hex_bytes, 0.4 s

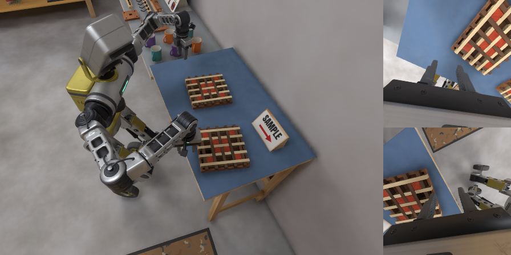R 5 841 453, 0 100 0, -99 0 -12, 50. L -25 792 1028, 0 100 0, 61 0 -80, 44. Base. Camera 983, 3 83 56, 100 -3 0

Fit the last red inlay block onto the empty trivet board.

done
